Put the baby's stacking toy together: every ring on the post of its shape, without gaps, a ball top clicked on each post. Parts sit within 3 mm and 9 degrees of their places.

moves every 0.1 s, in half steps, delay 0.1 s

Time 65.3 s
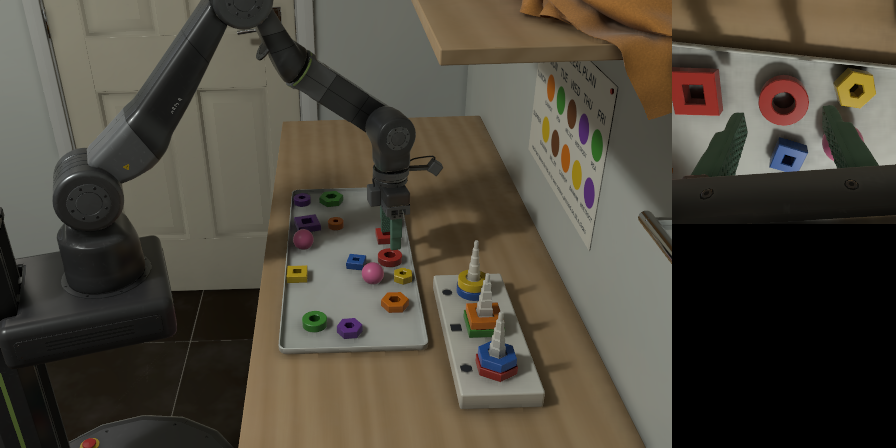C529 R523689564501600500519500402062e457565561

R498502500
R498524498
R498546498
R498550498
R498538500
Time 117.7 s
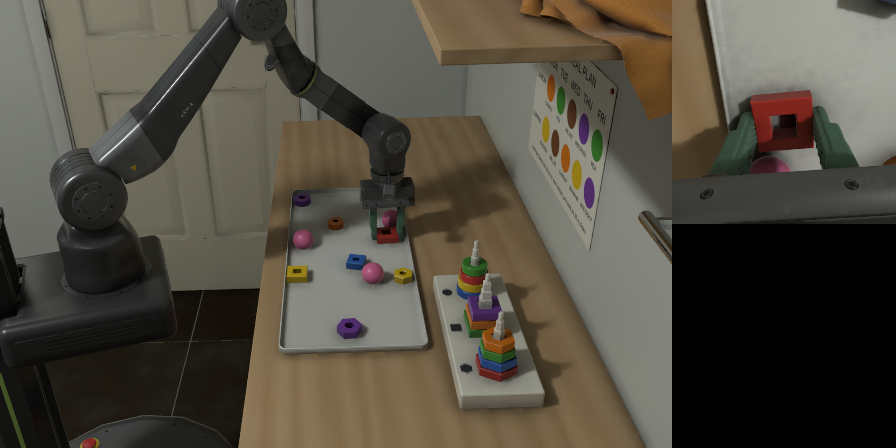C529 R523700587500600500400500494044e460573574

R513416461
R523418440
R529428426500502502500
R531442416
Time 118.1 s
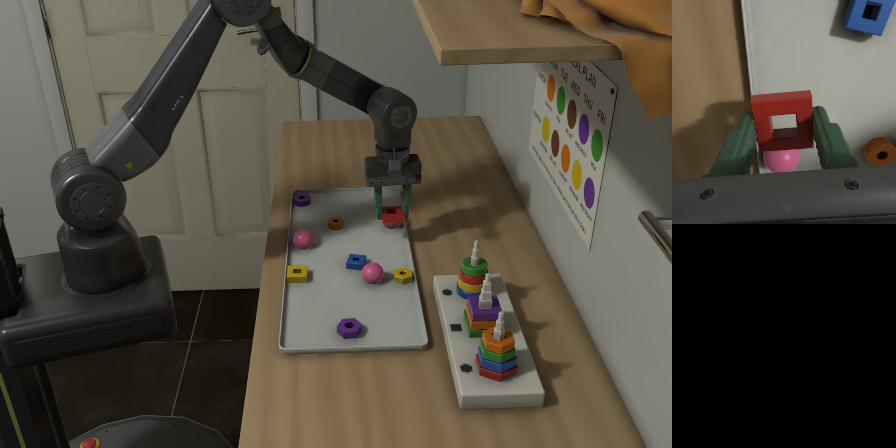C529 R526683579500600501400501493044e455565567

R536450413498502500500
R536458409
R536462407500502500500
R537466405500504500500
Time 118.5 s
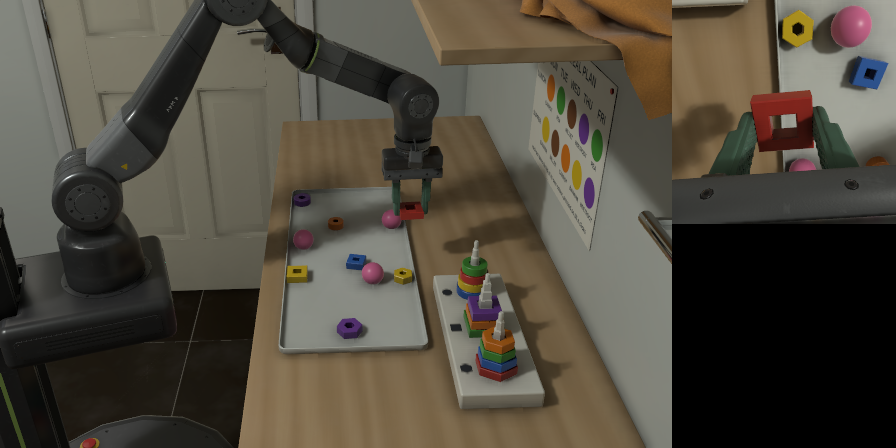C529 R533672560500600500400500495044e456562557

R537470403
R539476403
R539478403
R539480403498502498500
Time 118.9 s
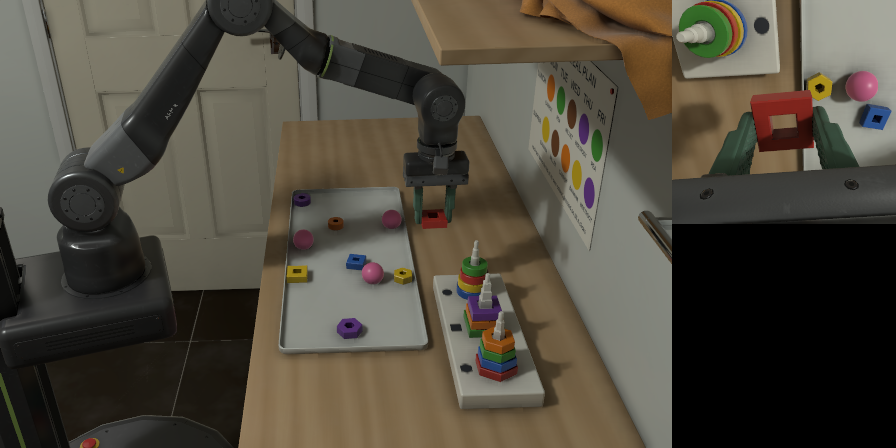C529 R542666539499600500400499497044e460564547

R537484403
R537488403500502500500
R539490403500504500500
R536494411
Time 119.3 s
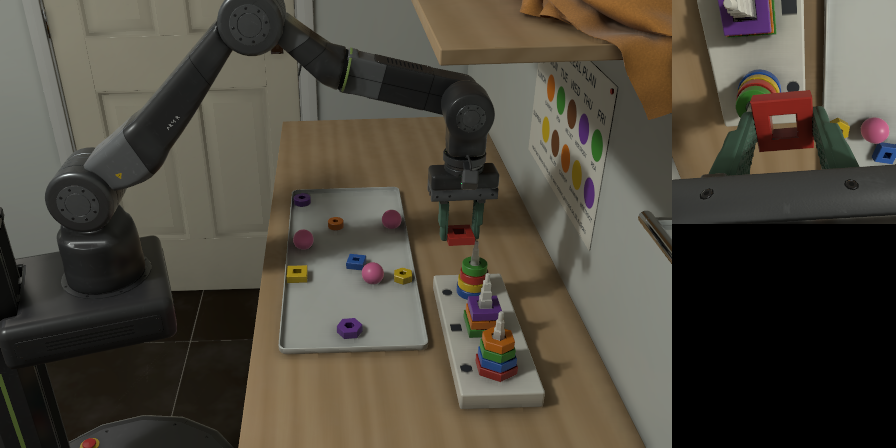C529 R550663518500600500400500498044e466570536

R531498422
R521502444
R511504465
R503500484
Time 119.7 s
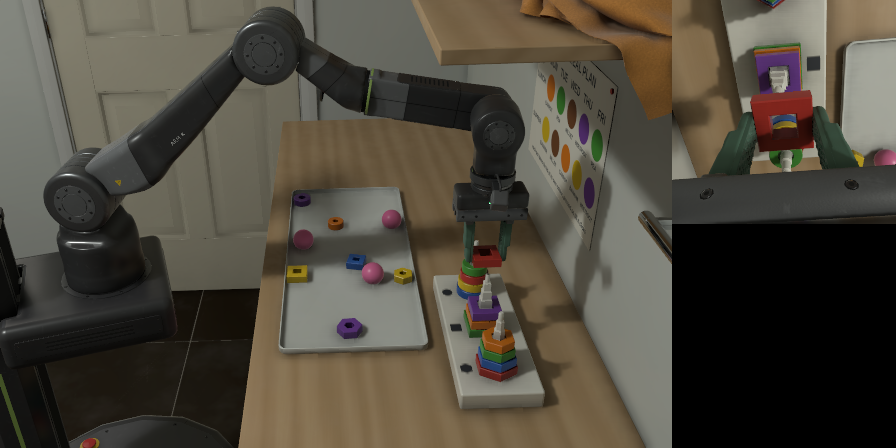C529 R557662501500600500400500499044e472578528

R500498496
hold
hold
R498526502500502500500
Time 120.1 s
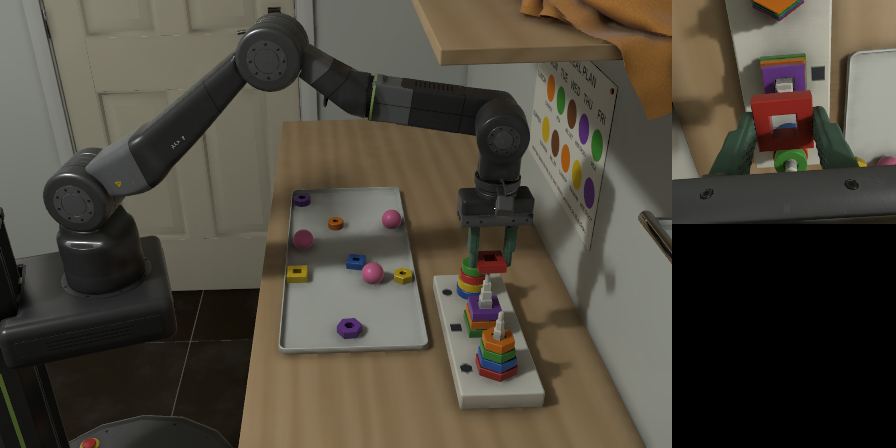C529 R558663499500600500400500499044e473579527

R498556502
R498574502
R498570502
R496552502
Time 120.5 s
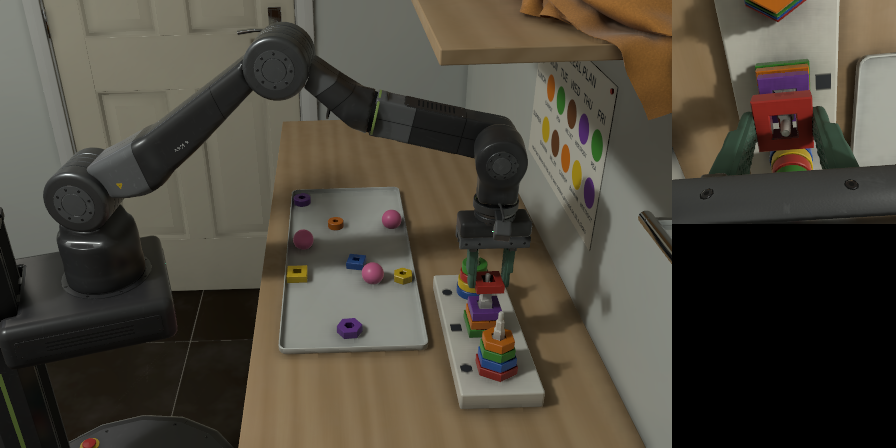C529 R558673499500600500400500500044e475583527

R498532502
R498516502
R498510502
hold
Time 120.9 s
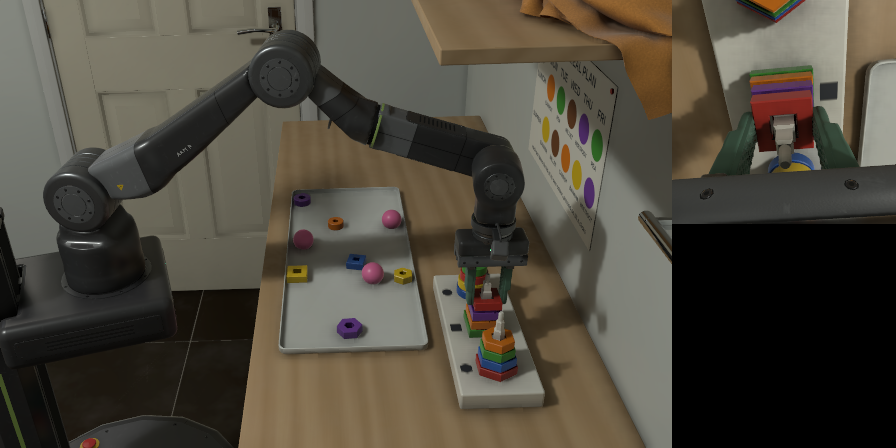C529 R558682499500600500400500500044e477586526

R498500500
hold
hold
R498498502500500500516
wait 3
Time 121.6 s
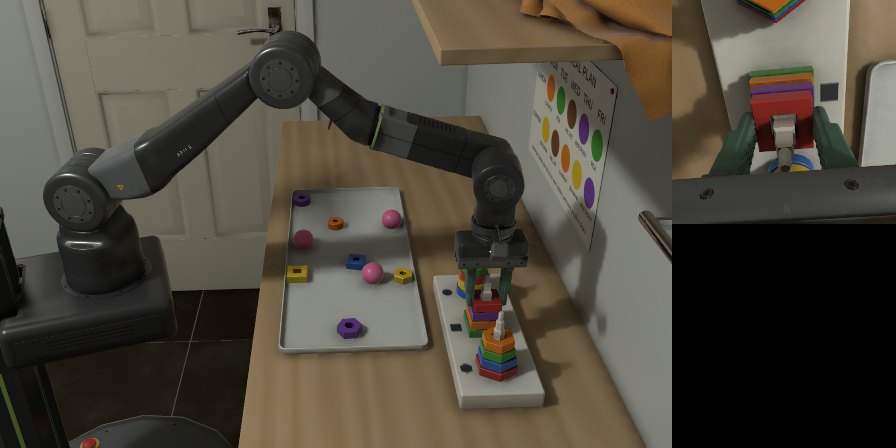C529 R558682499500600500400500500044e477586526

hold
hold
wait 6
R496476502
R496452502
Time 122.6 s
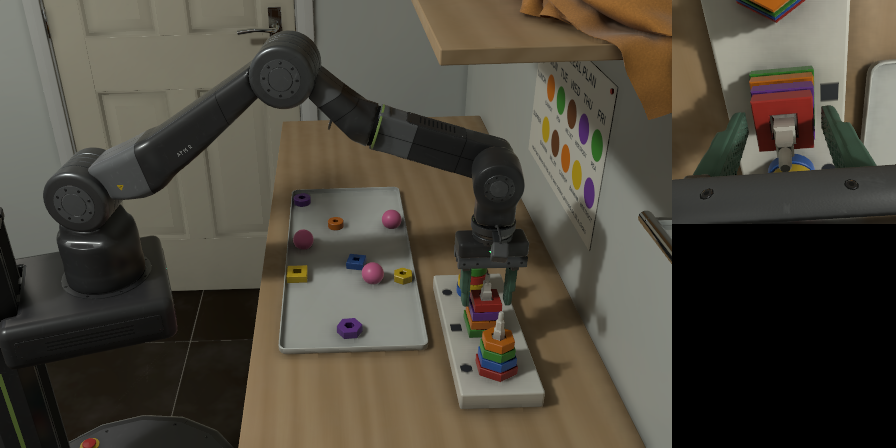C529 R558682499500600500400500500060e477586526

R492424501
R484414503498496500500
R455426506496488500500
R427454512494482499492
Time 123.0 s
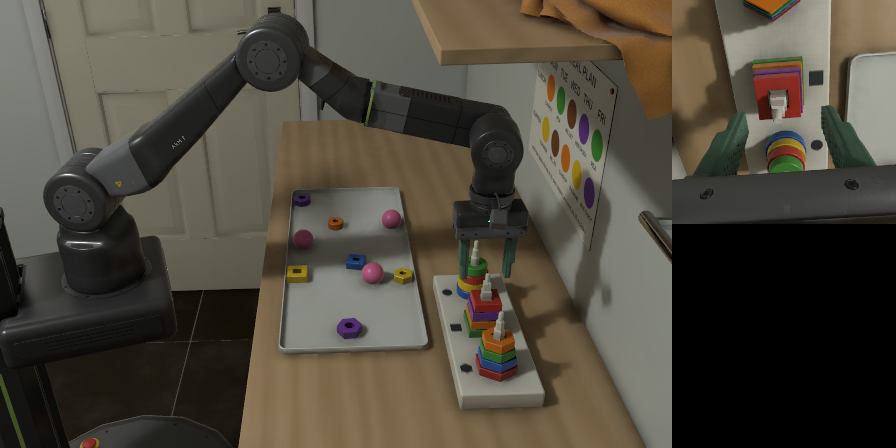C529 R556667499500600499400500498060e473579527

R409488512492478499500
R405518512492476499500
R407536512492474499500
R411542512492474499500
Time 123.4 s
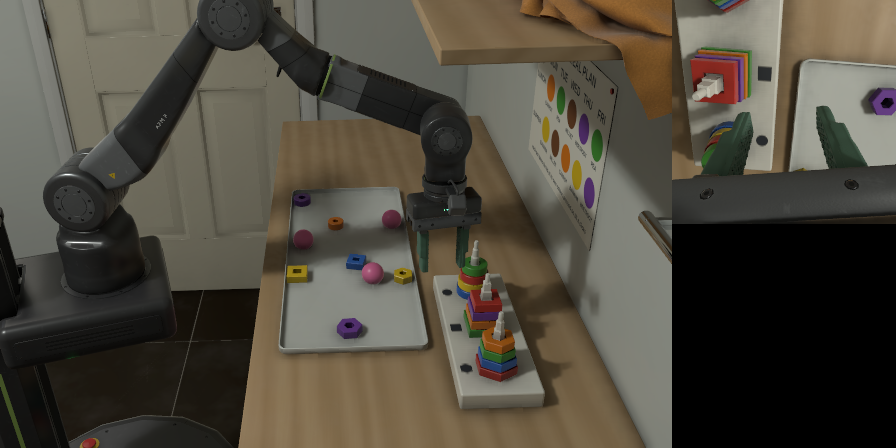C529 R537666502502600494402500481052e460564530

R413546512494474499500
R415548513494476499500
R417552511492476497500
R419552511492474497500
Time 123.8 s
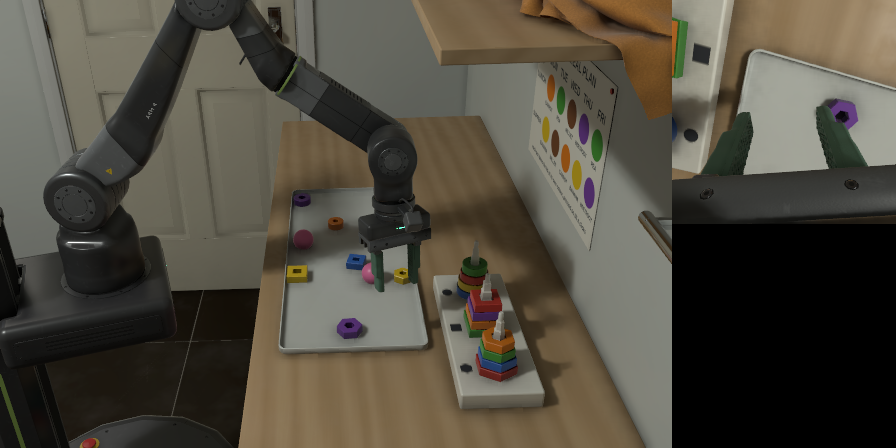C529 R521675504504599490406500465052e452557532

R423548511494476497500
R433542510494480497500
R449530508496486498500
R465518505498490498500
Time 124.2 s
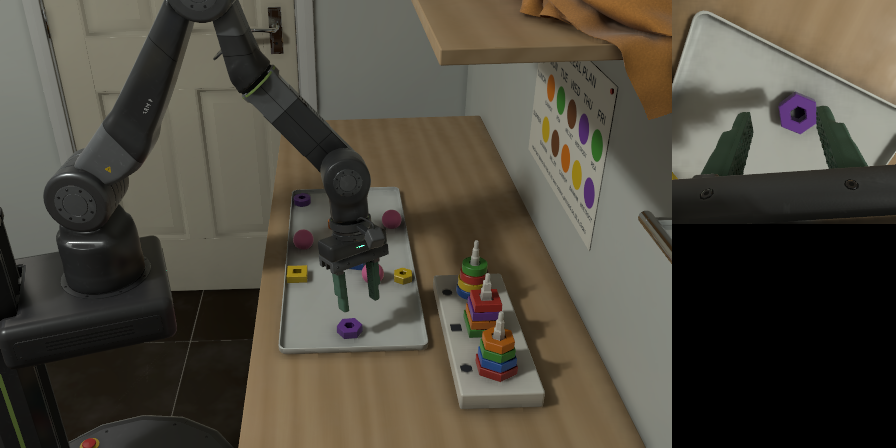C529 R503687506508599486415500448052e448554534

R482506502
hold
hold
hold
R498526500
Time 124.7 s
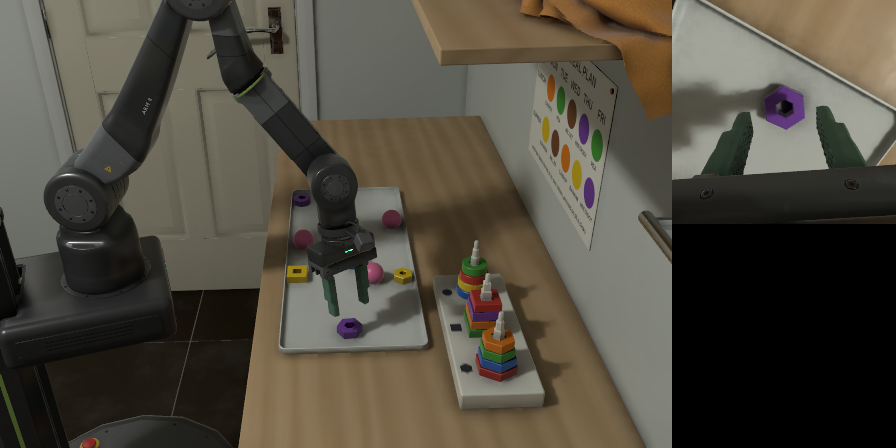C529 R500689507510599486417500445052e448554534

R498550500
R500552500
R498536500
R498524502
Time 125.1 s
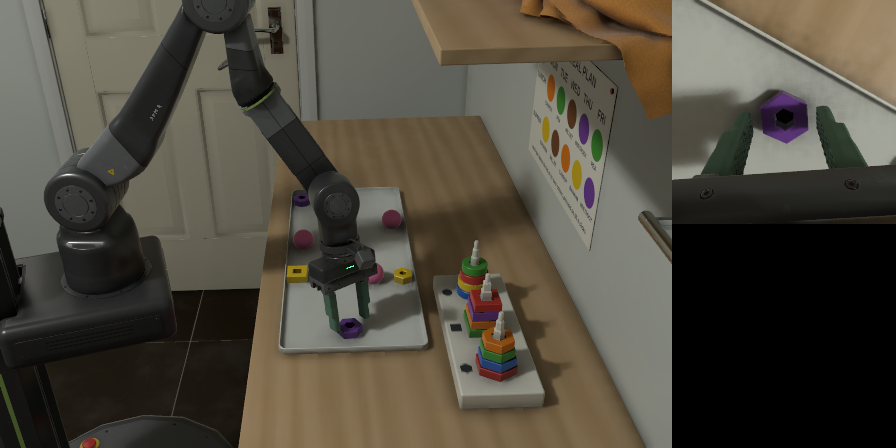C529 R501697507509599486416500445052e454559534

R498514502
R498506500
R498502500
hold
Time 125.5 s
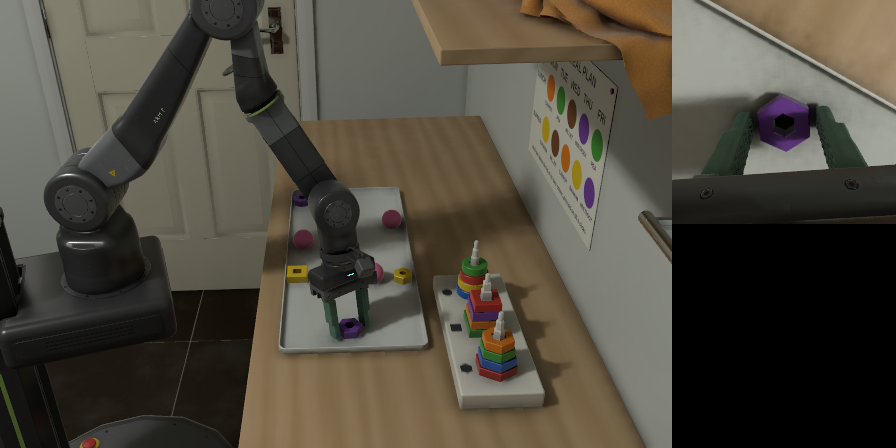C529 R500701507509599486416500445052e457561533

R498498502500500500474
hold
hold
hold
hold
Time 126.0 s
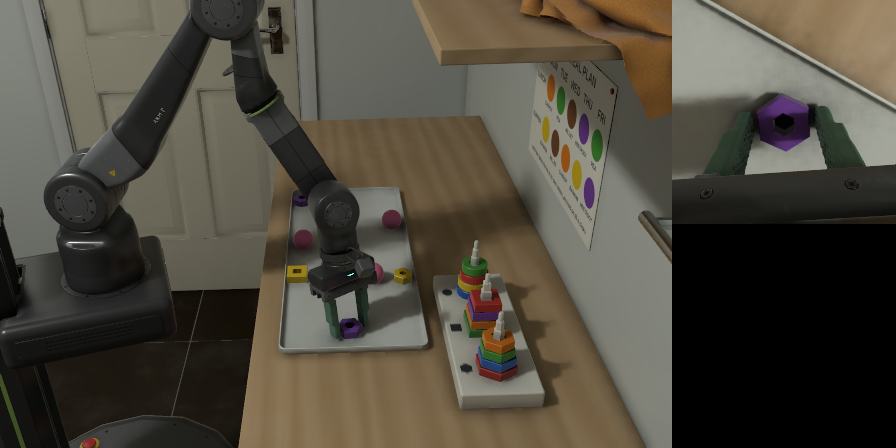C529 R500701507509599486416500445039e457561533

hold
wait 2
R498478500
R504454496
R521432488498496500500
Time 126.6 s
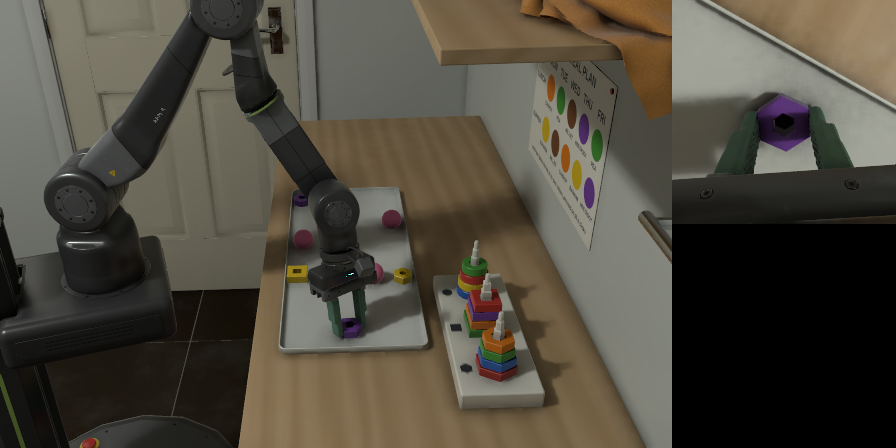C529 R501699507509599486416500445039e456560533

R538424475498492500500
R555426467500488500500
R566434462500484500500
R572442458500480500500
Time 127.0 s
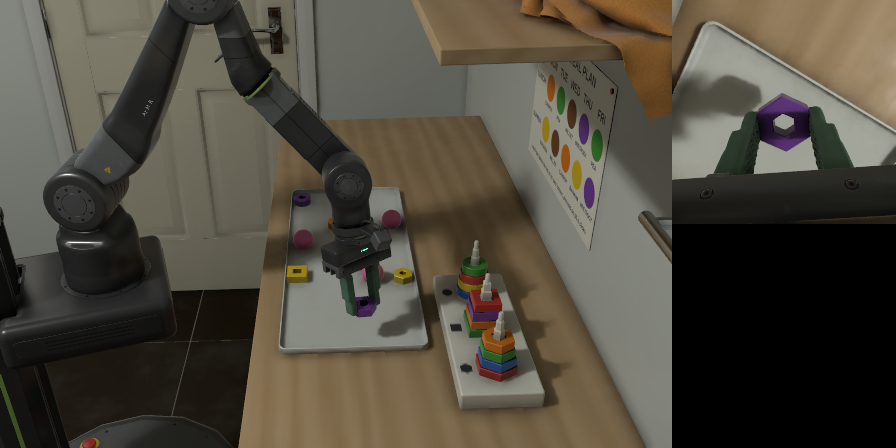C529 R508684502510598486420500441039e449555532

R572448456500480500500
R574452456500482500500
R576454457500482498500
R578460455500480498500
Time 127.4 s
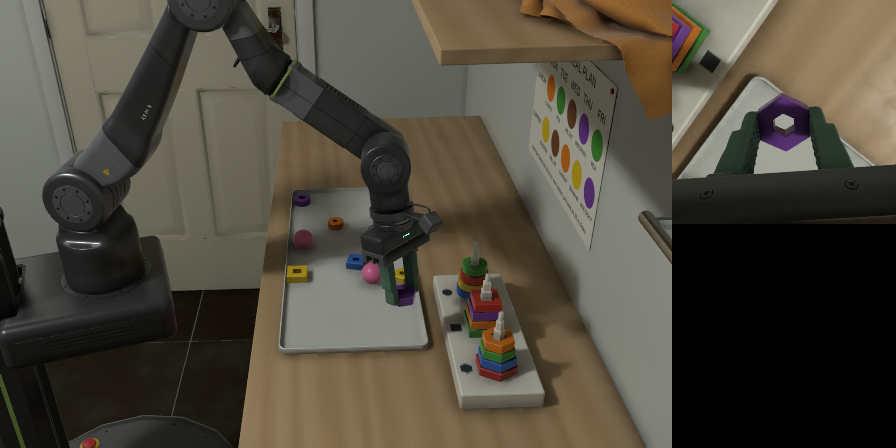C529 R524673493512599488429500430039e451557527

R580462453498480500500
R581466451498482500500
R578470453500482498500
R574476456500482498500
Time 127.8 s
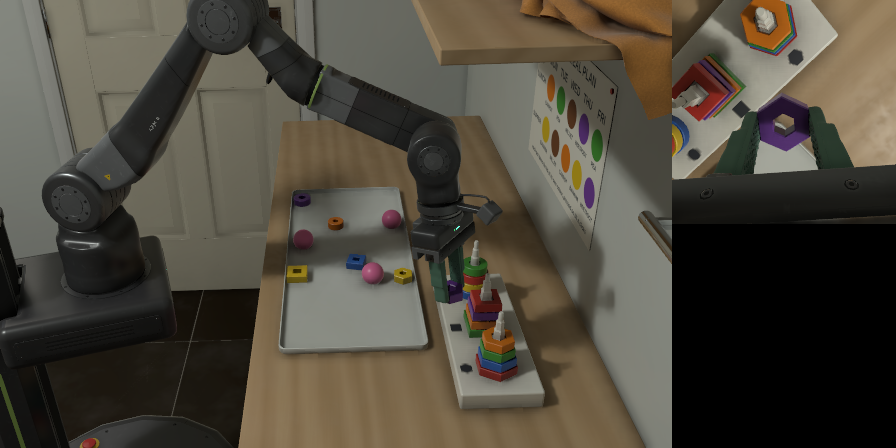C529 R542665482513599489440500420039e459565522

R566484462500484498500
R549494472500490498500
R530498483498494500500
R513498491
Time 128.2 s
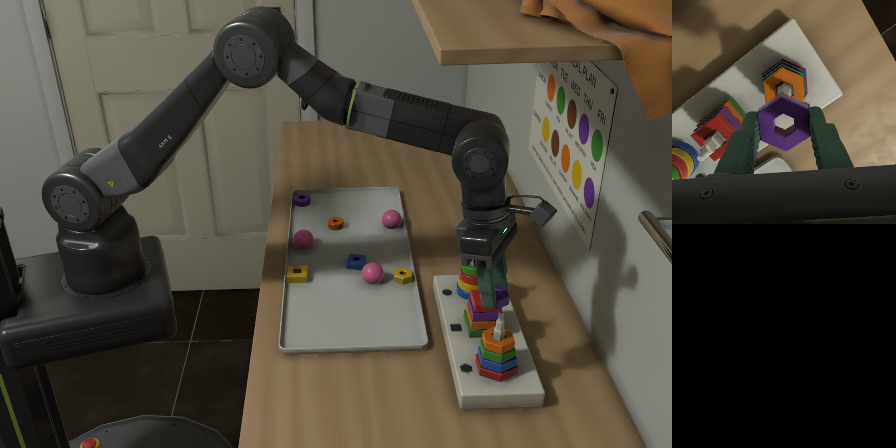C529 R556662474515599492449501414039e468575517

hold
R498498500500500498500
R498498502
hold
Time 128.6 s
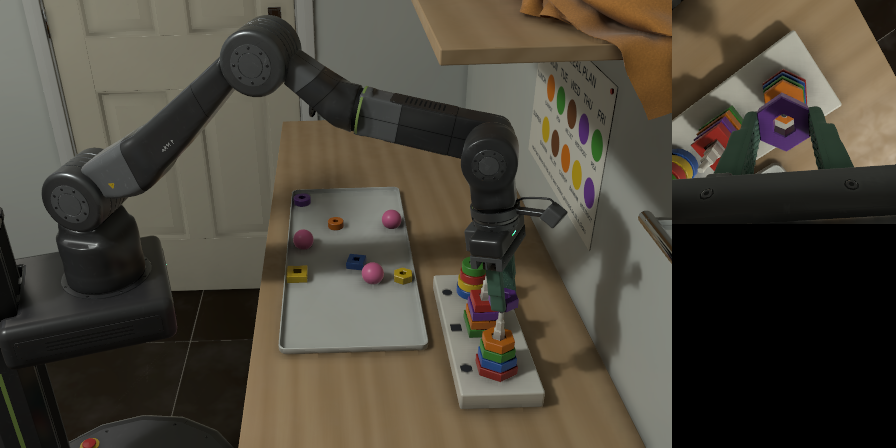C529 R558662472515598491450500413039e469578516

R498502502
R498520502
R496542502
R496554502
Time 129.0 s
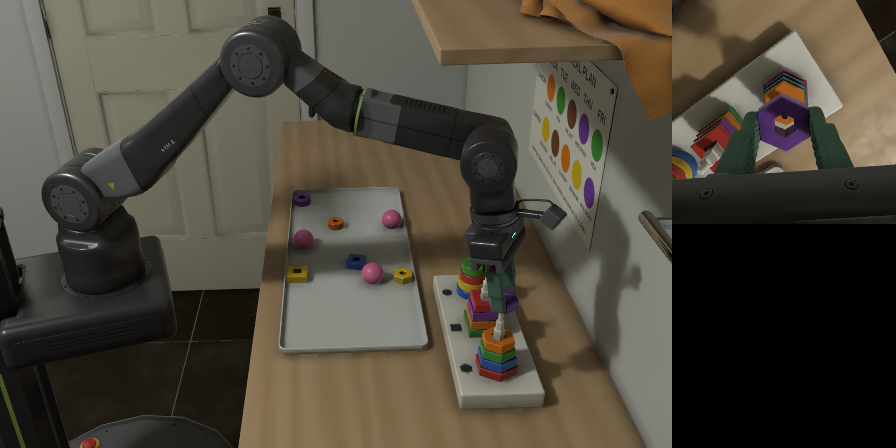C529 R559664472515598491450500413039e470578516

R498554502
R498540502
R498526502
R498512502
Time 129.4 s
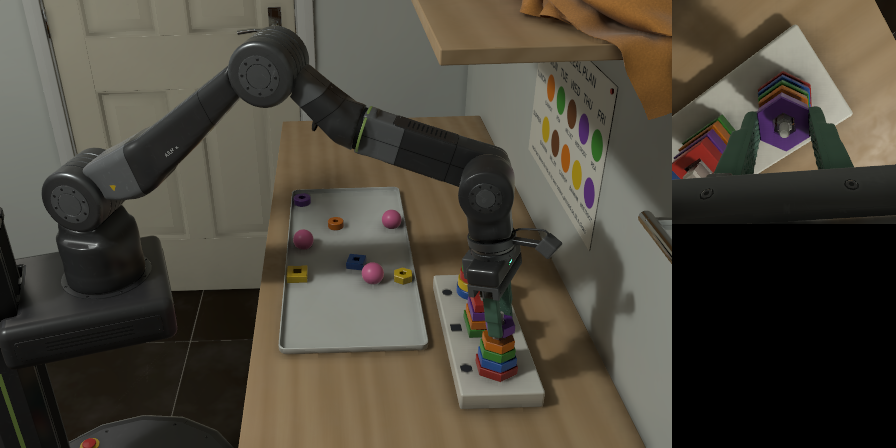C529 R558675473515598491450500413039e472582515

R498508502
hold
hold
hold
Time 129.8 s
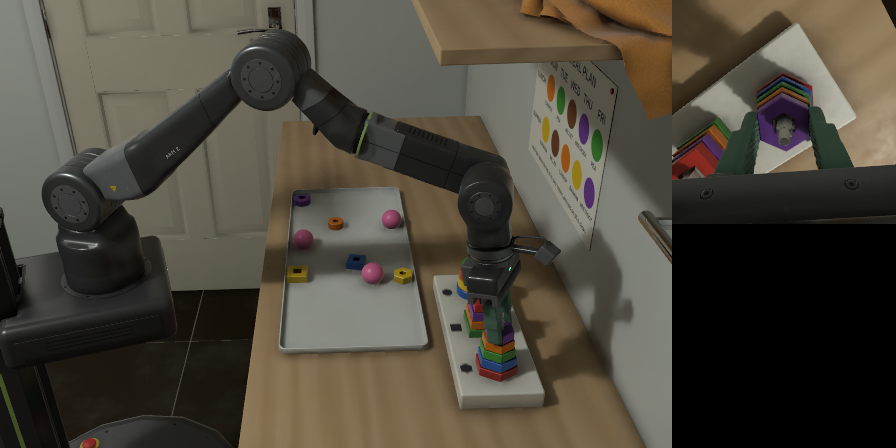C529 R558678473515598491450500413039e473583515

R498498500500500500516
hold
hold
hold
hold
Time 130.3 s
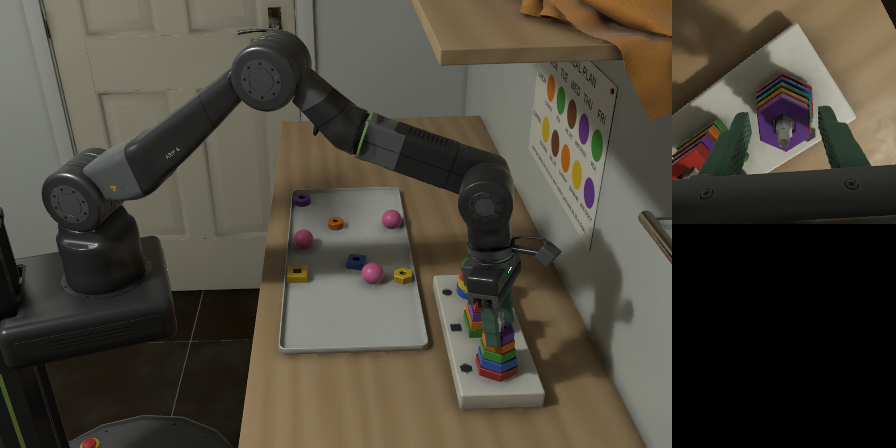C529 R558678473515598491450500413055e473583515

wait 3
R491480507
R482464517500498500500
R458466538
R434482560500496502500
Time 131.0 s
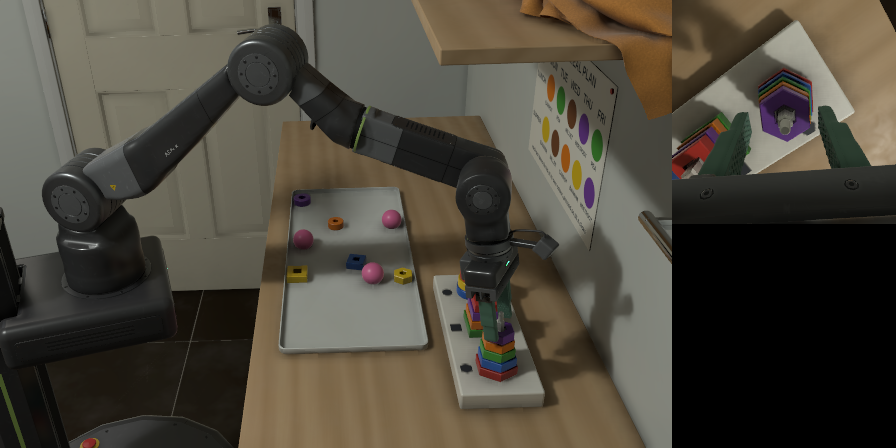C529 R557674474515598491451500413055e471580516

R423492574502492502500
R421498575502488504497
R421502573502486504500
R421504573503486506500
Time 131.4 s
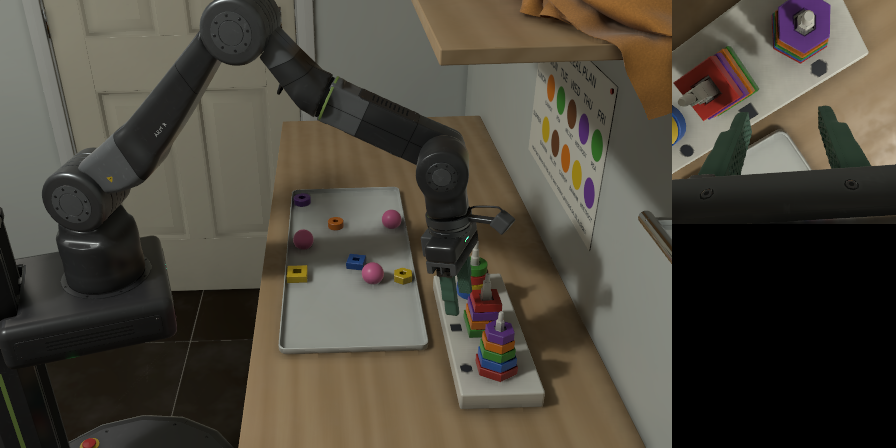C529 R542672488514599493456500410055e461566523

R421506573503486506500
R421508573501486506500
R421508575502484504500
R423510574504484504500
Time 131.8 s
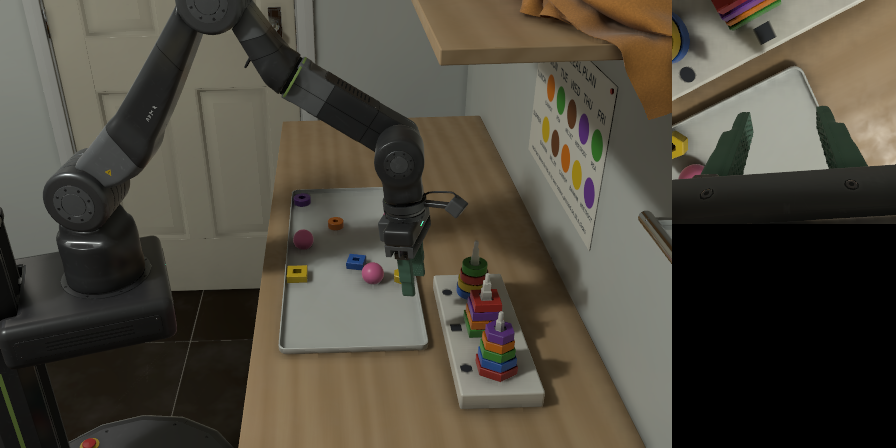C529 R526674504511599496465500406052e452557531

R423512572503486506500
R421514571501486506500
R421514573501484506500
R421514573502484504500
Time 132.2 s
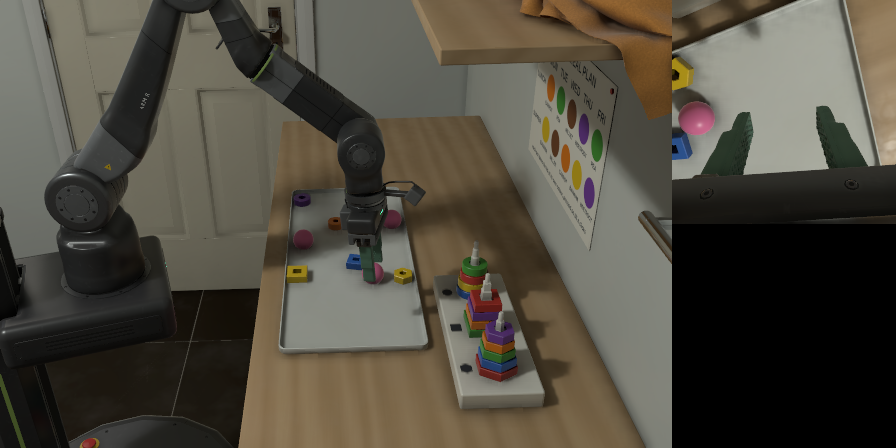C529 R509677519508600498476500403052e443551538

R423518572502486504500
R424520570501486506500
R424522570501486506500
R426524568501486506500
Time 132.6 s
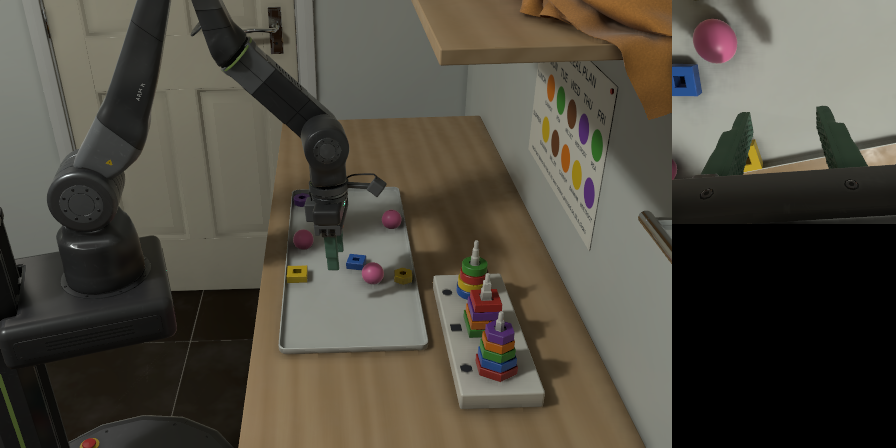C529 R493681535505600499487500401052e437547545

R430526562502486504500
R439528555502488504500
R456524538500492504500
R474516524500494502500
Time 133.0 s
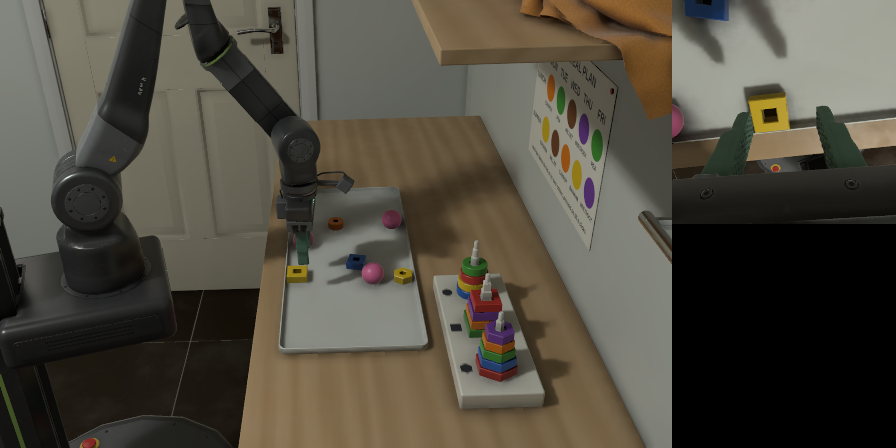C529 R478687548501600500497500400052e434547553

R487508511
hold
hold
hold
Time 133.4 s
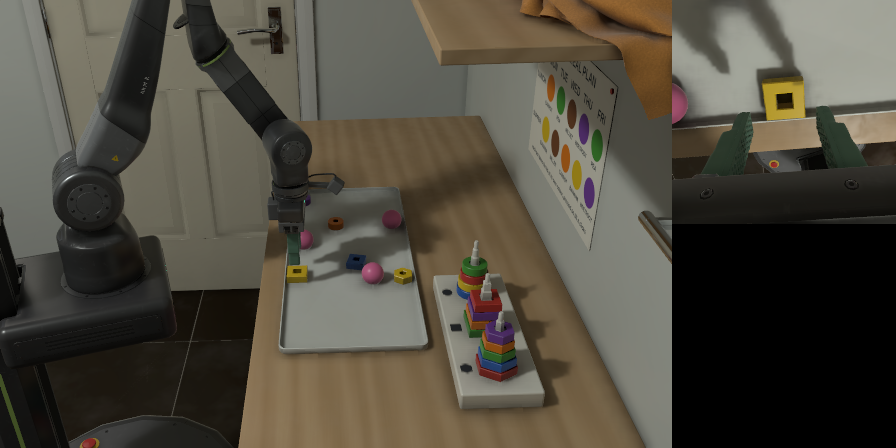C529 R475689552500600500500500400052e434547555

hold
hold
R500500498
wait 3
R500526500
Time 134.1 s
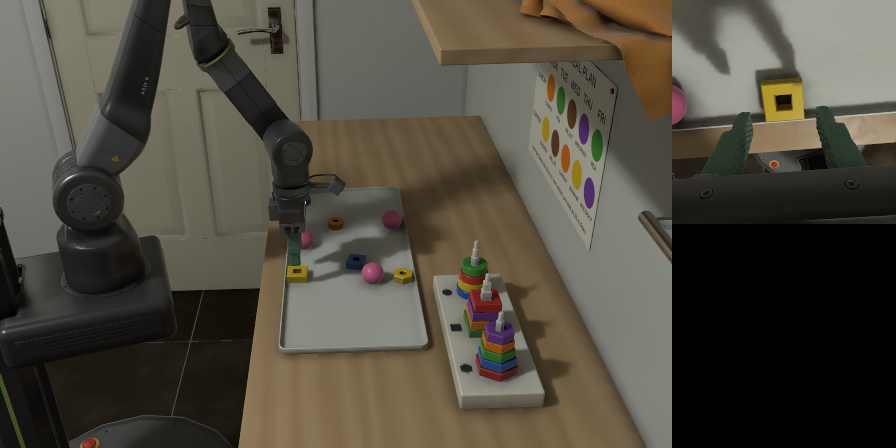C529 R475689551500600500500500400052e435547555

R500550500
R500552500
R498538500
R498524500
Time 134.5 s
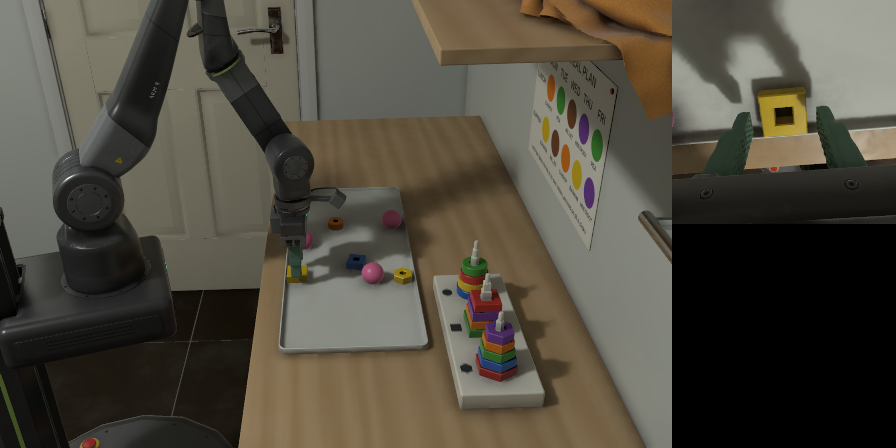C529 R476697552500600500500500400052e442552558

R498514500
R498506498
R498502498
hold
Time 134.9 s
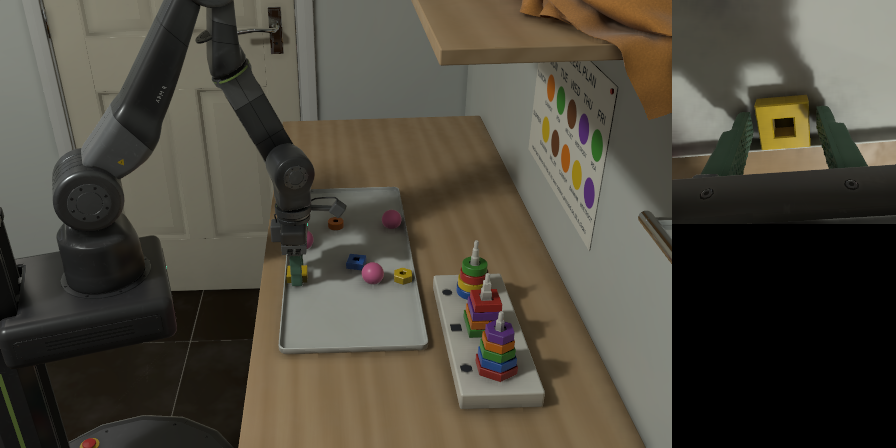C529 R476701552500600500500500400052e446555559

R498498500500500500474
hold
hold
hold
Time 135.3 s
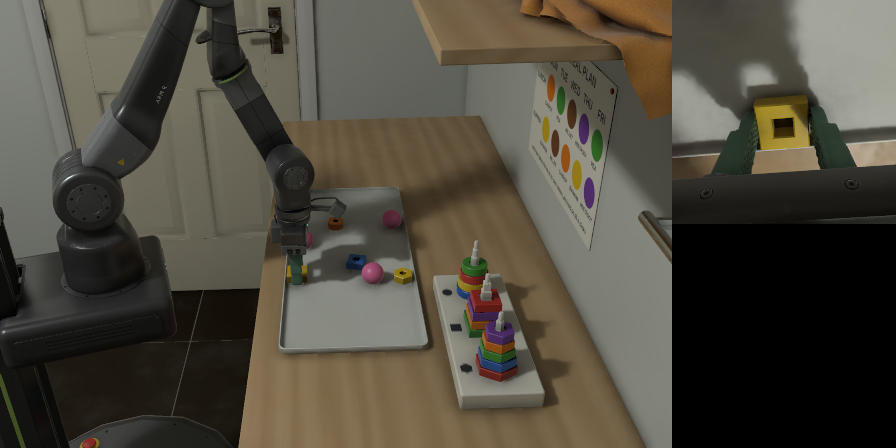C529 R476701551500600500500500400039e446555559

hold
hold
R504480496
R513460491
R536448475
